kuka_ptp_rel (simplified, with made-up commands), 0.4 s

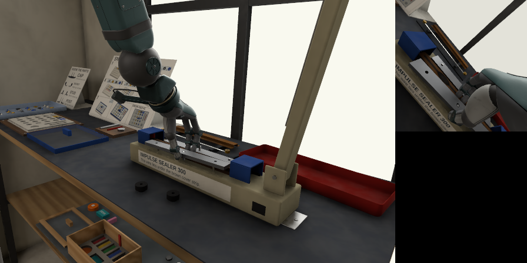R joints 89 37 121 -19 -7, 81 -529 79, -7 -8 -99, 11 -99 7, 29, tips 15 26 125, 21 71 125, 4 68 125. Torso joints 700. Base. Camera -354 -82 310, 63 -72 -28, -74 -67 3

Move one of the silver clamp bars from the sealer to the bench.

GRIP(23.0)
SET_thumb({thumb_x 0.1, thumb_y -1.2, thumb_z -0.9})
SET_index({index_x -0.6, index_y -3.6, index_z 0.3})
SET_middle({middle_x 0.0, middle_y -3.2, middle_z 0.2})
